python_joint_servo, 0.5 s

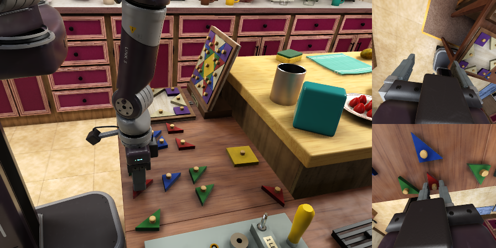R joints 44 42 48 100 -1 -10 -33, 242 -363 26, 0 0 -100, -17 -99 0, 26. L joints 14 29 27 93 1 30 -14, 450 282 196, 1 0 -100, 0 -100 0, 94. Torso joints 797. Base. Camera 132 -820 502, 37 74 -55, 91 -42 5
right.servo_j([0.769, 0.737, 0.836, 1.750, -0.012, -0.182, -0.584])
right.gripper.move(0.026)
left.servo_j([0.239, 0.514, 0.477, 1.619, 0.010, 0.520, -0.249])
left.gripper.move(0.094)
torso.move(0.797)
base.move(0.000, 0.000, 0.000)

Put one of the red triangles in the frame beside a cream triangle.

right.servo_j([0.766, 0.736, 0.836, 1.751, -0.010, -0.182, -0.583])
right.gripper.move(0.000)
